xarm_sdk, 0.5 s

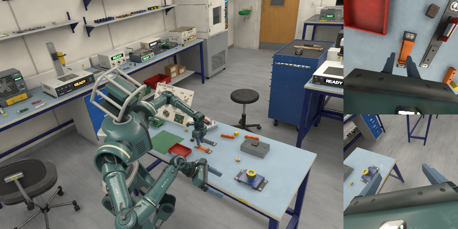R 536 -221 1072, 82 6 -57, 8 -100 0, 110. L 373 364 847, 0 0 -100, 51 86 0, 30. Base. Camera 587 -996 1883, -24 83 -50, 97 21 -12
right.set_servo_cartesian([536.1, -220.9, 1071.6, 179.7, -55.2, 4.7])
right.set_gripper_position(850)
left.set_servo_cartesian([373.3, 363.6, 847.3, -180.0, -0.3, 149.5])
left.set_gripper_position(233)
base.move(0.0, 0.0, 0.0)

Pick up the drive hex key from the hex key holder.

left.set_servo_cartesian([372.1, 364.9, 809.7, -180.0, -0.3, 150.0])
left.set_gripper_position(148)
